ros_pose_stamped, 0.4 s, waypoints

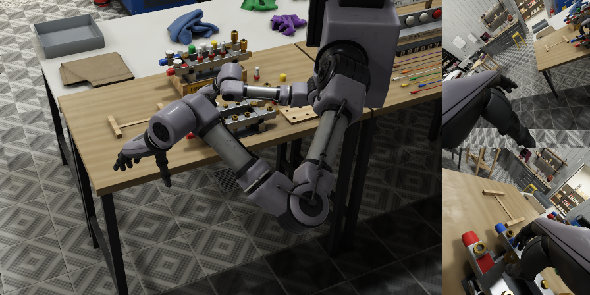R 452 -374 102, 1 0 -100, 83 -55 1, 38, tips 15 20 125, 23 73 125, 5 73 125, -11 40 66, -27 37 59. L 480 400 458, 0 0 -100, -82 57 0, 96, tips 15 12 123, 26 -105 124, 5 -106 125, -16 -106 122, -40 -102 103. Base. Camera 202 1417 1335, 8 -79 -61, -99 -10 -1
right_pose: {position: {x: 0.4515, y: -0.3739, z: 0.1017}, orientation: {x: 0.880, y: 0.474, z: 0.002, w: 0.003}}
right_gripper: {position: 0.0382}
right_thumb: {thumb_x: 0.0149, thumb_y: 0.0199, thumb_z: 0.1246}
right_index: {index_x: 0.0228, index_y: 0.0729, index_z: 0.1250}
right_middle: {middle_x: 0.0050, middle_y: 0.0733, middle_z: 0.1253}
right_ring: {ring_x: -0.0113, ring_y: 0.0403, ring_z: 0.0660}
right_little: {little_x: -0.0270, little_y: 0.0372, little_z: 0.0592}
left_pose: {position: {x: 0.4802, y: 0.4000, z: 0.4584}, orientation: {x: 0.462, y: -0.887, z: 0.001, w: 0.002}}
left_gripper: {position: 0.0960}
left_thumb: {thumb_x: 0.0150, thumb_y: 0.0120, thumb_z: 0.1231}
left_index: {index_x: 0.0259, index_y: -0.1054, index_z: 0.1244}
left_middle: {middle_x: 0.0050, middle_y: -0.1062, middle_z: 0.1253}
left_ring: {ring_x: -0.0161, ring_y: -0.1063, ring_z: 0.1217}
left_little: {little_x: -0.0397, little_y: -0.1020, little_z: 0.1032}
base: {forward: 0.0000, left: 0.0000, turn_left: 0.000}

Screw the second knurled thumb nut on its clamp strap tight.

right_pose: {position: {x: 0.4501, y: -0.3732, z: 0.0981}, orientation: {x: 0.736, y: 0.677, z: 0.004, w: 0.002}}
right_gripper: {position: 0.0374}
right_thumb: {thumb_x: 0.0148, thumb_y: 0.0212, thumb_z: 0.1244}
right_index: {index_x: 0.0225, index_y: 0.0730, index_z: 0.1250}
right_middle: {middle_x: 0.0050, middle_y: 0.0734, middle_z: 0.1252}
right_ring: {ring_x: -0.0115, ring_y: 0.0403, ring_z: 0.0664}
right_little: {little_x: -0.0266, little_y: 0.0376, little_z: 0.0586}
left_pose: {position: {x: 0.4801, y: 0.3999, z: 0.4581}, orientation: {x: 0.462, y: -0.887, z: 0.001, w: 0.001}}
left_thumb: {thumb_x: 0.0150, thumb_y: 0.0119, thumb_z: 0.1231}
